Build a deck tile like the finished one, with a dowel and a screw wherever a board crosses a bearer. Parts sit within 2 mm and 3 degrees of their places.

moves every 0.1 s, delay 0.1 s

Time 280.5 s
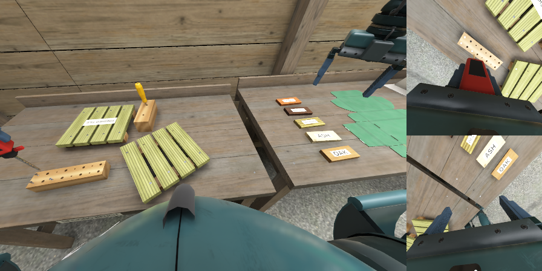C548 R596550337500600500585500447110e623523273 L369565301499600501581500558042e364532231

L546495526e506485529
L547497526e508487531
L547499526e510488533
L547500527e513489536
L547499527e516489537
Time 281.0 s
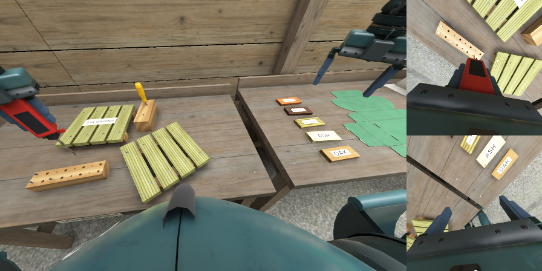C548 R596550337500600500585500447110e623523272 L391562313500600500581500558042e367525245

L548499527e519489537
L547499526
L547499526
L545499526
L540500522
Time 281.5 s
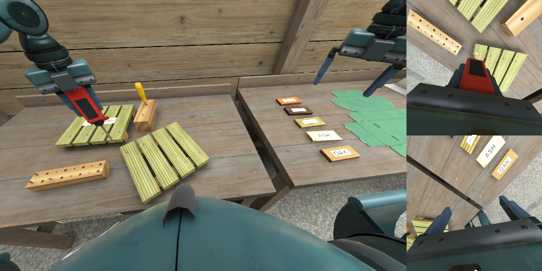C548 R596550337500600500585500447110e623523273 L417562328500600499582500558042e378520266

L532501518
L523504513e516496516
L516506509
L508504505
hold
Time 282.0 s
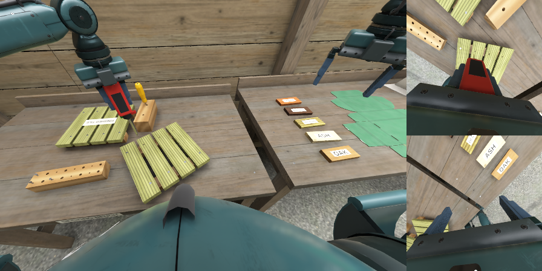C548 R596550337500600500585500447110e623523272 L433565337500600500582500558042e389518277

hold
hold
hold
L491500494
L480501489
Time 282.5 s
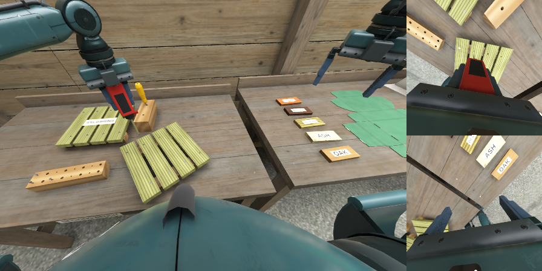C548 R596550337500600500585500447110e623523272 L433565337500600500582500558042e389519278

L468502483
L460503479
L457504476
L456504475e476506465
L456504476e478506463
